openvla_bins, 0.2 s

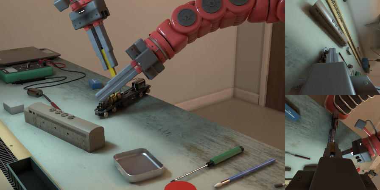R -76 -73 822, 38 92 13, 79 -25 -56, 10. L -84 1 751, -76 65 -7, -64 -76 -14, 0. Camera 1140, -3 -95 -32

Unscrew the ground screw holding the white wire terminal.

127 128 129 128 128 128 2 128 128 128 128 128 128 0
